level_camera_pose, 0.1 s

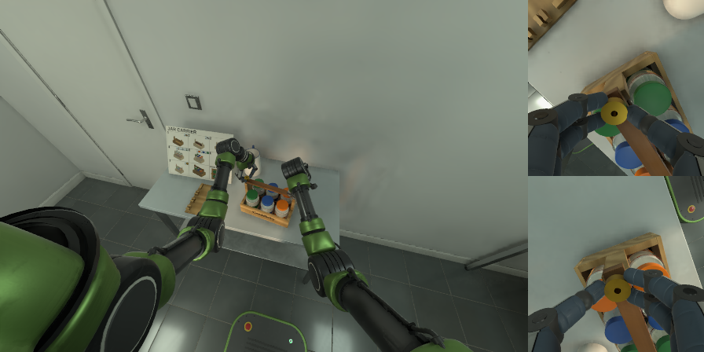R 150 740 530, -1 100 0, -61 -1 -79, 17, tips 0 -18 145, 12 16 146, -12 16 146. L -85 740 626, -1 100 0, 85 0 53, 17, tips 0 18 144, 12 -17 146, -12 -16 146. Base. Head 15 49. Camera 935, 0 76 65, 100 0 0
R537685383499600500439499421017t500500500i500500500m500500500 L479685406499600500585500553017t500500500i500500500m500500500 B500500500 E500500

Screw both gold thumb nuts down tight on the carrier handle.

R537685383500600500405500468002t500508497i500496498m500495498 L479685406500600500600500499002t500496499i500504498m500505498
